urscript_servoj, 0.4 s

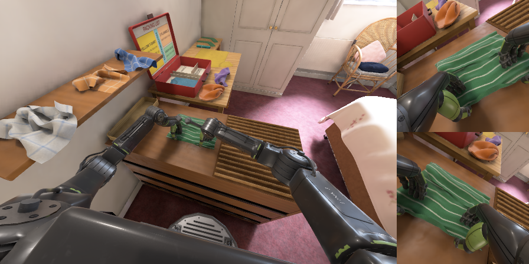R joints 60 3 -81 70 36 -69 81, 526 87 711, -17 21 -96, 98 -10 -19, 40, tips 15 20 125, 21 74 125, 4 74 125, -12 75 122, -27 77 109. L joints 33 33 -30 83 45 -71 19, 542 234 712, -21 -17 -96, -97 10 20, 40, tips 14 -19 124, 21 -75 125, 4 -74 125, -13 -75 121, -28 -77 109. Torso joints 350. Base. Head 12 50. Camera 98 18 1314, 63 13 -77, 21 -98 0
servoj([1.0467, 0.0540, -1.4216, 1.2152, 0.6355, -1.2074, 1.4200]) # right
rq_move(150) # right
set_thumb([0.015, 0.020, 0.125]) # right
set_index([0.021, 0.074, 0.125]) # right
set_middle([0.004, 0.074, 0.125]) # right
set_ring([-0.012, 0.075, 0.122]) # right
set_little([-0.027, 0.077, 0.109]) # right
servoj([0.5792, 0.5752, -0.5315, 1.4425, 0.7828, -1.2403, 0.3367]) # left
rq_move(149) # left
set_thumb([0.014, -0.019, 0.124]) # left
set_index([0.021, -0.075, 0.125]) # left
set_middle([0.004, -0.074, 0.125]) # left
set_ring([-0.013, -0.075, 0.121]) # left
set_little([-0.028, -0.077, 0.109]) # left
set_torso([0.350])
set_base([0.000, 0.000, 0.0000])
set_head([0.2083, 0.8722])

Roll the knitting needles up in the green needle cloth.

servoj([1.0404, 0.0729, -1.4500, 1.2884, 0.6245, -1.2348, 1.4782]) # right
rq_move(146) # right
set_thumb([0.015, 0.019, 0.125]) # right
set_middle([0.005, 0.075, 0.126]) # right
servoj([0.5278, 0.6108, -0.5176, 1.5223, 0.7844, -1.2499, 0.3672]) # left
rq_move(147) # left
set_thumb([0.015, -0.019, 0.124]) # left
set_middle([0.004, -0.075, 0.125]) # left
set_ring([-0.013, -0.075, 0.122]) # left
set_base([0.000, 0.000, 0.0002])
set_head([0.2061, 0.8725])
